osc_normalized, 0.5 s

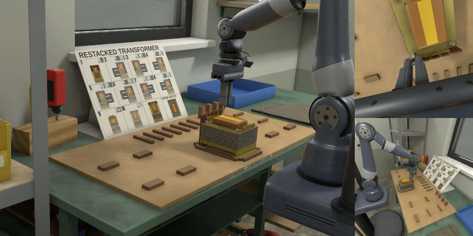R 421 -23 1028, -1 2 -100, 0 100 2, 8. Base. Camera -356 1169 1375, 60 -75 -28, -77 -64 6

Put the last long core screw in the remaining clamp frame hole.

[0.000, -0.002, -0.178, 0.000, 0.000, 0.000, 0.87, 0.000, 0.000, 0.000]
